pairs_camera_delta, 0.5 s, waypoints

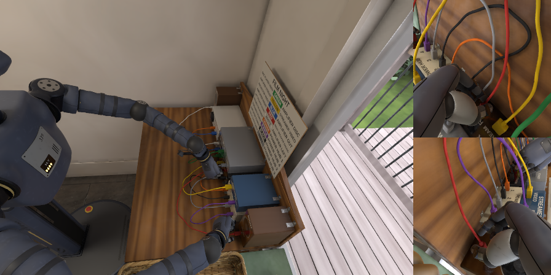R 93 380 789, 58 56 59, -14 -64 75, 9, tips 15 30 124, 15 64 126, 6 44 74, -10 40 66, -21 39 59. L 53 164 987, 53 15 84, -10 -97 23, 0, tips 17 -36 125, 16 -54 125, 6 -44 72, -10 -40 63, -22 -39 58. Base. Camera 870, 9 -67 -74

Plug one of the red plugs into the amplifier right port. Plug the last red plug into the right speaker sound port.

R: position x=+3 y=-2 z=-3 rotation rx=-0.1 ry=+0.1 rz=+0.0 grip=-8 thumb thumb_x=-1 thumb_y=+8 thumb_z=+0 index index_x=+1 index_y=-11 index_z=+0 middle middle_x=+0 middle_y=+0 middle_z=+0 ring ring_x=+0 ring_y=+1 ring_z=-1 little little_x=+0 little_y=+0 little_z=+0 | L: position x=+5 y=-2 z=+2 rotation rx=+0.2 ry=+0.1 rz=+0.2 thumb thumb_x=-2 thumb_y=-3 thumb_z=-1 index index_x=+0 index_y=+2 index_z=+0 middle middle_x=+0 middle_y=+0 middle_z=-1 ring ring_x=+0 ring_y=+0 ring_z=+1 little little_x=+0 little_y=+0 little_z=+0 | base forward=+0 left=+0 turn_left=+0.1
